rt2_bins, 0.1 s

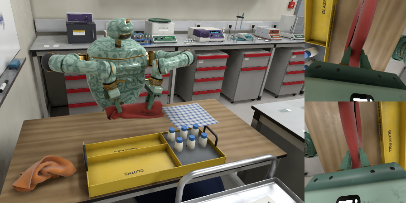R 572 -86 934, -1 26 -97, 100 2 0, 25. L 574 64 934, 0 -26 -97, -100 -5 1, 26. Base. Camera 1537 -272 1462, -84 31 -44, 33 94 5

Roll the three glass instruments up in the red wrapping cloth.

0 128 128 128 128 128 128 206 128 128 128 128 128 128 203 130 126 128
